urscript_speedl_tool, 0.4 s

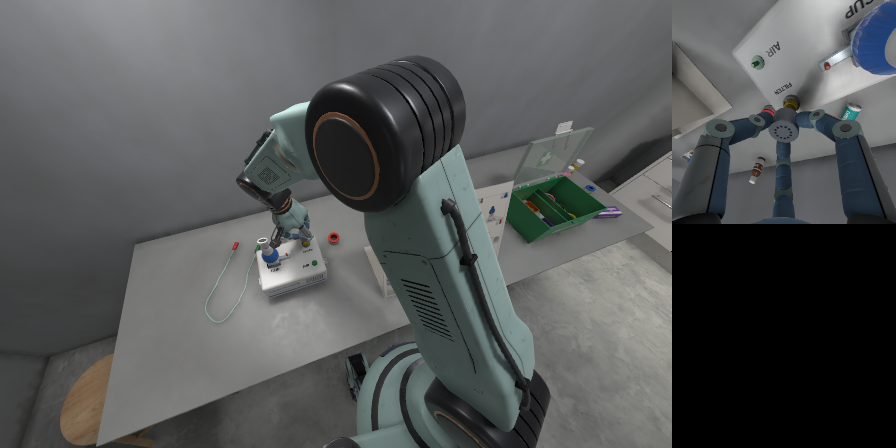R -100 580 366, 24 97 7, -69 12 71, 30, tips 0 -23 146, 20 12 146, -20 11 146. Base. Camera 730, 0 82 57, 100 0 0

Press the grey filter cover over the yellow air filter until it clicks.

speedl(in_tool([0.004, -0.001, 0.008, -0.02, 0.02, 0.00]), a=5)
rq_move(228)
set_thumb([0.000, 0.000, 0.000])
set_index([0.000, 0.000, 0.000])
set_middle([0.000, 0.003, 0.000])
set_base([0.000, 0.000, 0.000])
